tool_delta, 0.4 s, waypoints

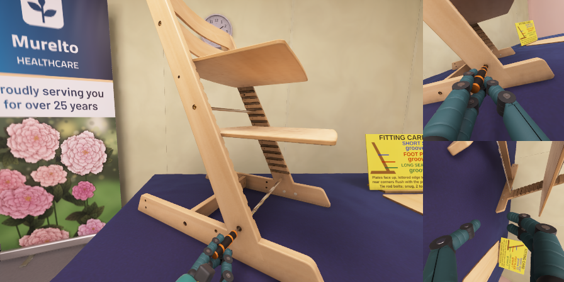R 422 141 247, -17 49 85, -11 -87 48, 46, tips 0 -32 145, 12 31 147, -12 32 146. L 36 276 312, 54 3 84, 80 31 -52, 0, tips 0 -10 149, 12 -37 158, -12 -12 156. Base. Head 5 7. Camera 363, 0 13 99, 100 0 0

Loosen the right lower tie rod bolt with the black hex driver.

R500500501500500500501t500500500i500500500m500500500 L504499504501500482500t500455452i500563482m500515496 B500500500 E500500
